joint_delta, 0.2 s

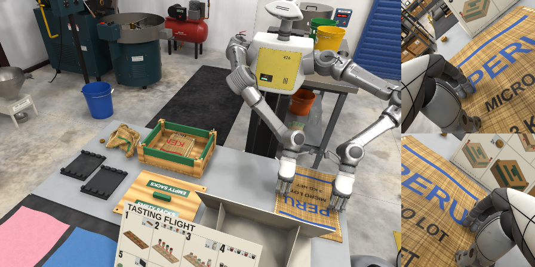R joints 96 6 -117 83 53 -58 123, 650 161 18, 2 0 -100, 100 -4 2, 41, tips 14 21 134, 24 79 136, 6 78 136, -12 78 131. L joints 57 72 -89 106 28 -39 81, 657 359 18, 2 0 -100, -100 4 -2, 40, tips 14 -22 134, 25 -79 135, 7 -78 135, -12 -79 131. Torso joints 713. Base. Camera 1537 53 918, -76 -25 -60, -33 94 2

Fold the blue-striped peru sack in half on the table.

R497498498498497501502491t501504500i500494500m500494500r500495500 L500499499498501501499492t501497500i500505500m500505500r500505500 B500500500
